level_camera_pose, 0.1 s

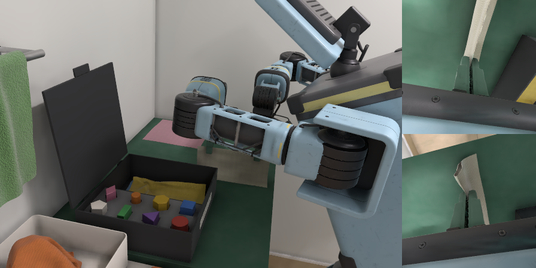R 221 532 1056, 0 100 -1, -22 -1 -98, 2. L 61 533 1093, 0 100 0, -21 0 -98, 2. Base. Camera 629, 2 40 92, 100 -6 0
R555633514500600499478499402002 L515633523500600500479500402002 B500500500

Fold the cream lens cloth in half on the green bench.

R556636516500600499478499402005 L516636526499600500479500402000
